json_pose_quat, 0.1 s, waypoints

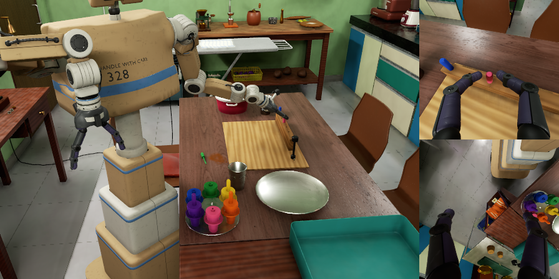R 309 -268 361, 0 0 -100, 0 100 0, 126, tips 0 -74 146, 0 74 147. L 187 761 105, 27 74 -62, 94 -34 0, 26, tips 0 22 146, 0 -21 146. Base. Camera 1178 -628 882, -65 59 -48, 68 74 -2
{"right": {"position": [0.309, -0.268, 0.361], "rotation": [0.001, 0.000, -1.000, 0.000], "gripper": 0.126, "thumb": [0.000, -0.074, 0.146], "index": [0.000, 0.074, 0.147]}, "left": {"position": [0.187, 0.761, 0.105], "rotation": [0.250, -0.737, -0.518, -0.356], "gripper": 0.026, "thumb": [0.000, 0.022, 0.146], "index": [0.000, -0.021, 0.146]}, "base": [0.000, 0.000, 0.000]}

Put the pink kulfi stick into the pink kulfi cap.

{"left": {"position": [0.187, 0.761, 0.089], "gripper": 0.018, "thumb": [0.000, 0.018, 0.146], "index": [0.000, -0.017, 0.146]}, "base": [0.001, 0.000, -0.001]}
